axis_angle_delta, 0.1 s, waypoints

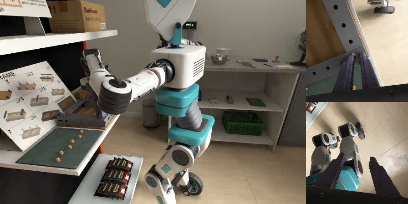R 231 -294 107, -26 14 -96, -49 -87 0, 56. L 257 394 60, 0 0 -100, -99 -14 0, 14. Base. Camera -322 892 435, 47 -79 -40, -86 -51 -1

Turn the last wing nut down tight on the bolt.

right position: 0.0 0.0 0.1
left rotation: 0.01 0.00 -1.00 16.2; gripper: 0.1
